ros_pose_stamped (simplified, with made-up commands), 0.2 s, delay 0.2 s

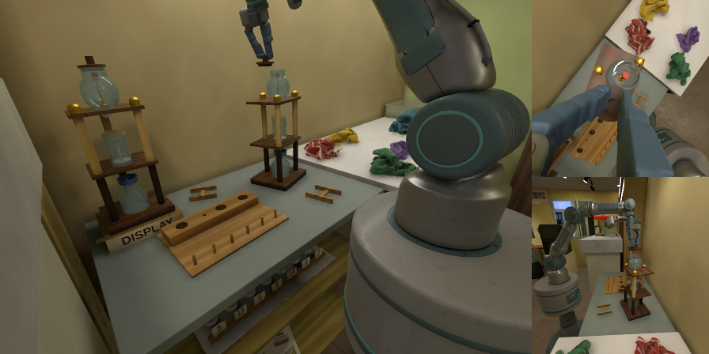R 662 100 492, 20 -26 -94, -74 -68 3, 17. Base. Camera -227 411 453, 87 -27 -41, -32 -95 -6
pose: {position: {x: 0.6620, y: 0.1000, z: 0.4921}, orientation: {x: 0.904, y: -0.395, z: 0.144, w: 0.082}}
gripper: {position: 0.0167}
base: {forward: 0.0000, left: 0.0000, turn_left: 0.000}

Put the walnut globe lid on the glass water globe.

pose: {position: {x: 0.6893, y: 0.0459, z: 0.4929}, orientation: {x: 0.887, y: -0.433, z: 0.133, w: 0.090}}
gripper: {position: 0.0084}
base: {forward: 0.0001, left: 0.0000, turn_left: 0.000}
